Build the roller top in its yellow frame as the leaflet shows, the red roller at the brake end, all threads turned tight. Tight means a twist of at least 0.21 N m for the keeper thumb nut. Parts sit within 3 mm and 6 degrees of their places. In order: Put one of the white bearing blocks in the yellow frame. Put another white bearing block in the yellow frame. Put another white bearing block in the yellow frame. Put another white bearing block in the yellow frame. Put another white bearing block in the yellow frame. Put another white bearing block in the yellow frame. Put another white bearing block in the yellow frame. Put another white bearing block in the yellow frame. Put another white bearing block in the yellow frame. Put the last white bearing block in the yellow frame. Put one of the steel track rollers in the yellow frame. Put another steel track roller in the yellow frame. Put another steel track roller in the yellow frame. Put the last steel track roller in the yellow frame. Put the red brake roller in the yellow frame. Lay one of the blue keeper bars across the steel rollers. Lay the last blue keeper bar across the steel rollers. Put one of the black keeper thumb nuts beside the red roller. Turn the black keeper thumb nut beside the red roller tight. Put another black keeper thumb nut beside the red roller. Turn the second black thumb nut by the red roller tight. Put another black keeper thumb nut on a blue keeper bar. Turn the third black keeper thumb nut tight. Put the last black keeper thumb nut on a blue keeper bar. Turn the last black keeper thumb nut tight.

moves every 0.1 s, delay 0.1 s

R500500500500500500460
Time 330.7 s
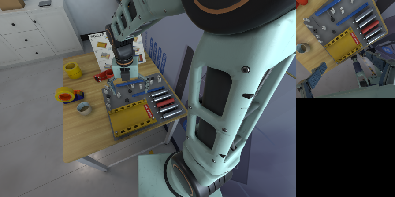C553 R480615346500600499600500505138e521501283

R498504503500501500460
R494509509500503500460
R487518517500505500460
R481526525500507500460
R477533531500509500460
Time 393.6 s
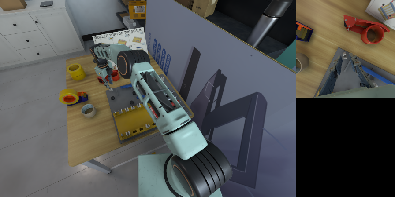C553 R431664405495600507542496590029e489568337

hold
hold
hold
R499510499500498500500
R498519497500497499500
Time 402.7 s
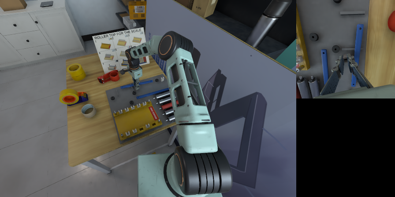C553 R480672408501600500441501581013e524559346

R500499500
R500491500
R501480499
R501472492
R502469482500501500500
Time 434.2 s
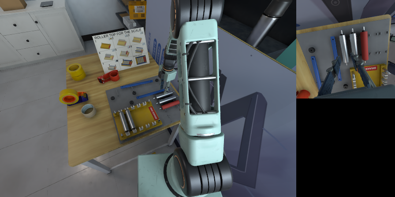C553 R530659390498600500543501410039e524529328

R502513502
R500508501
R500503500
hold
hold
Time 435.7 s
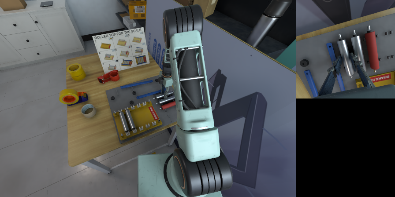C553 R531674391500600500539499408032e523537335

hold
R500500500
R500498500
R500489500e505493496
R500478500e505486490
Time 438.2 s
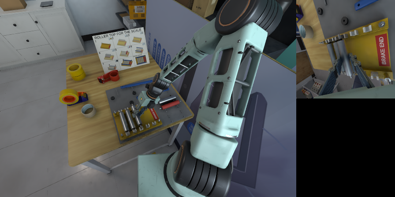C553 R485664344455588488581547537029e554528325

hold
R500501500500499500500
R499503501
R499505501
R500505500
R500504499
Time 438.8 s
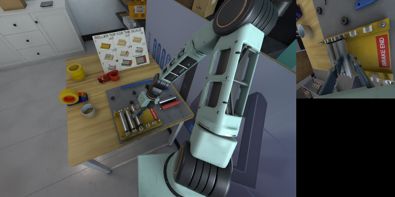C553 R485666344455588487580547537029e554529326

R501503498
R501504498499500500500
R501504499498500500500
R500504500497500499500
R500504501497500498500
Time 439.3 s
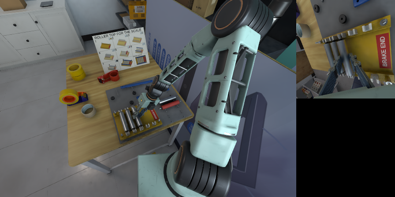C553 R485668343455588485580547536029e554531328

R499504502497500498500
R499504501497500499500
R500503501
hold
hold
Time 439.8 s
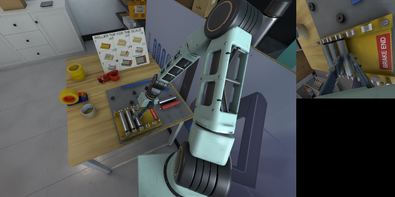C553 R485670344457588482581547534029e551533330

R500500500500500500510
R500500500500500500507
hold
hold
R501499500
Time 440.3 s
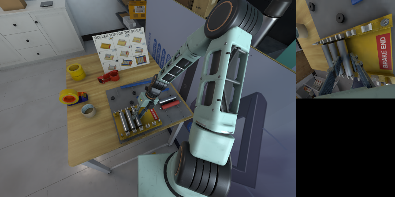C553 R485670344457588482581547534036e551533330

R504492501
R509484504499501499504
R515479510499508497500
R522479516498517495500
R533487524496528491500
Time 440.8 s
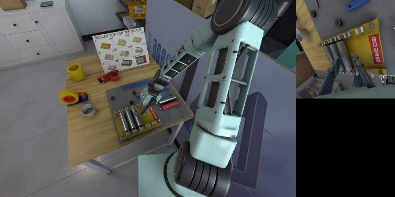C553 R490663347458589484585545526040e552527325

R541497531494537488500
R543501534494540486500
R544500534495541486500
R544500535495542486500
R545501534495541486500
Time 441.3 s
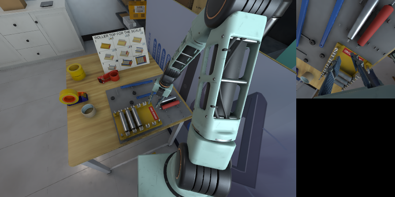C553 R515661366476597500584521450040e540519319

R542500532495539486500
R538500529496535487500
R531502523497528489500
R524504518498521491500
R514507510499512494500
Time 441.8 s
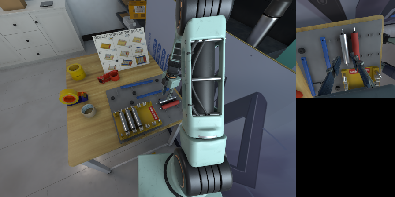C553 R534661380497600500543502410040e526524324

R505509504500505498500
R501506500
R500502500500500499500
hold
hold
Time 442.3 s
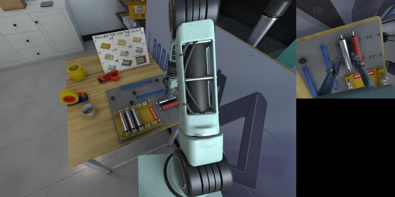C553 R535664381500600500539500408040e524526326

hold
R500507500
R499514500
R500518500
R500518500500501500500
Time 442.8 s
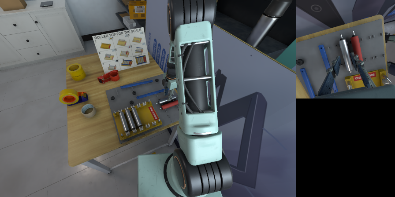C553 R535669381500600500539500408040e524529329

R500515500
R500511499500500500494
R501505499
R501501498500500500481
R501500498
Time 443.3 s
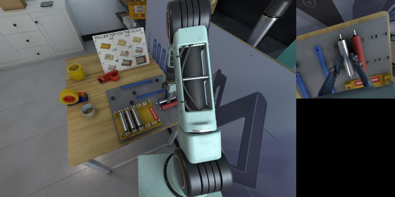C553 R535674380500600500539500408030e524532331

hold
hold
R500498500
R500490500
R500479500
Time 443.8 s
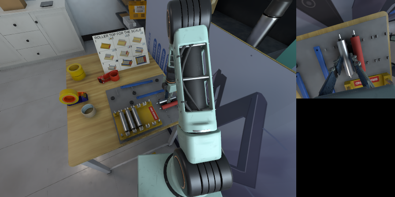C553 R535672380500600500539500408029e524531330

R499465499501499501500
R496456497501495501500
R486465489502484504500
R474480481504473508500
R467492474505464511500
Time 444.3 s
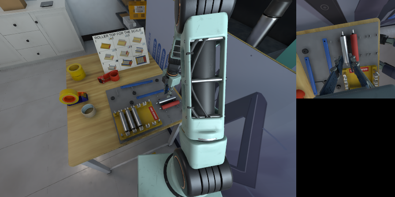C553 R529655375493600504558507419021e528518317

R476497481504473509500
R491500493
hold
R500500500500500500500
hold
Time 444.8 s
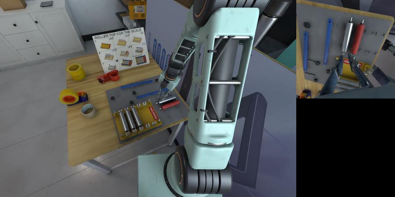C553 R523654371485599505575515436021e534515314

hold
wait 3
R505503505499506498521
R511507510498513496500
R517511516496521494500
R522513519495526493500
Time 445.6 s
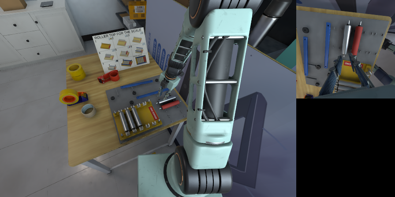C553 R526656373489599504566511426039e530518318

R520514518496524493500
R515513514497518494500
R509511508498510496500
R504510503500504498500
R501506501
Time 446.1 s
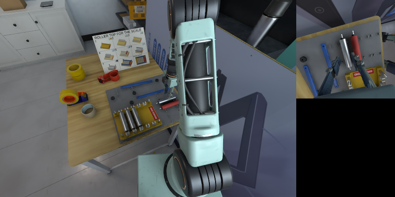C553 R534663381500600499538499408042e523526326

R500502500500500500500
hold
hold
hold
R500506499
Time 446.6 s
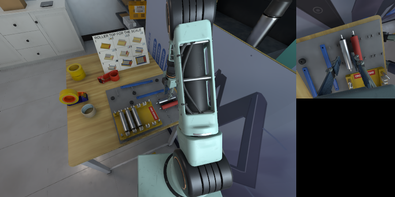C553 R535664381500600499538500407042e523527326

R500513499
R500517500
R500518500501500500500
R499515499
R499510499500500500493
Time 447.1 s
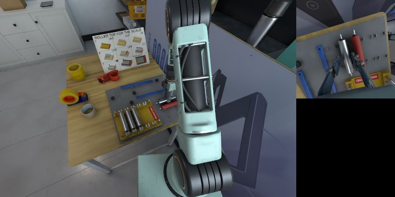C553 R535672381500600500538500407042e523530330

R501504499
R501501498500500500481
hold
R500500500
hold
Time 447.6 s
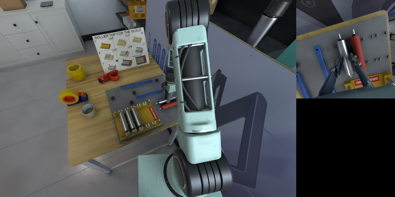C553 R535673380500600500538500407029e523532331

R500498500
R500490500
R500479500
R499465500501498500490
R496457497501495501500
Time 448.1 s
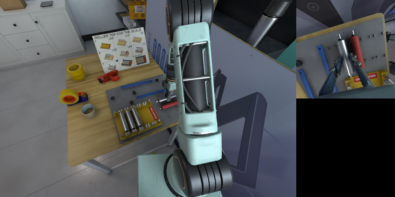C553 R535665380500600501539501408029e523526326

R486464489502485505500
R475479480504473508500
R467492473506464511500
R463497470506458513500
R462499469507457513500
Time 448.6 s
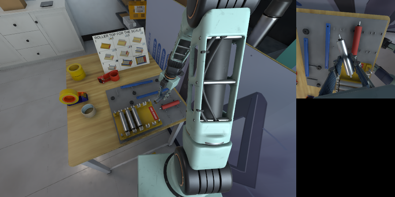C553 R521654369483598505579517441029e534515313

R460499468507456514500
R460499467507456514500
R462500469506457514500
R465503472506461513500
R470507476505467511500
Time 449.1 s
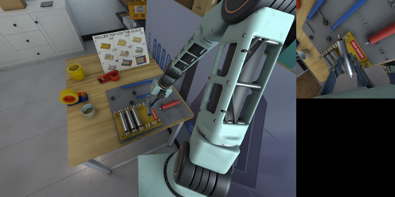C553 R500654352459591494589541517029e550517314

R480515484503479508500
R490521492501490504500
R497519497501496502500
R499514499
R500507499
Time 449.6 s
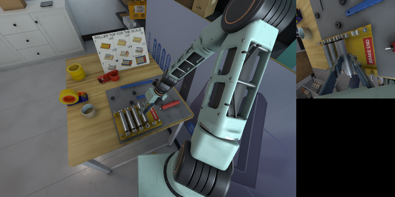C553 R495663347454588488580547537029e556526323

hold
hold
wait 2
R501501501499500500500
R501502502
R501504501499500500500
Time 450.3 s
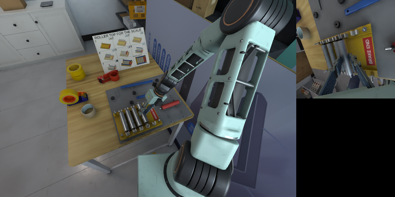C553 R495664347454588488580547537029e556527323

R500504500
R500504500
R501504499
R501504498499500500500
R500504499498500499500
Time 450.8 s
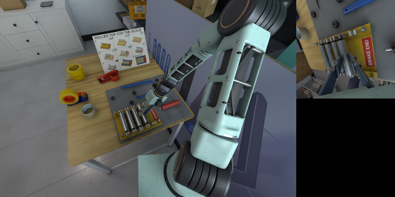C553 R495667347454588487580547537029e556529325

R500504501498500499500
R500504501497500498500
R500504501496500498500
R499504501497500499500
hold
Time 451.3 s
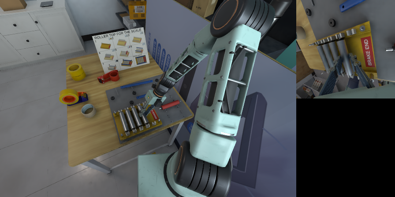C553 R495669348457588482581547534029e553531328

hold
R500501500
R500501500499500499510
R500501500499500499507
hold
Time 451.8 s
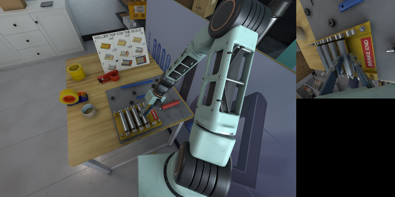C553 R495670348457588481581547534032e552531329

hold
R501498500
R504492501
R509485504500502500510
R515480508499509498500
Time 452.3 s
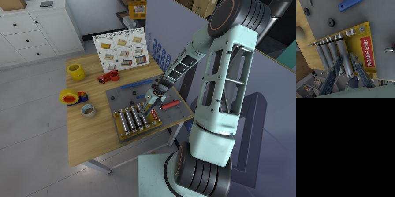C553 R496668348457588481582547533036e553529326

R521480510497517495500
R529488514496528490500
R536496517495537487500
R539500520495541487500
R540500520495541486500
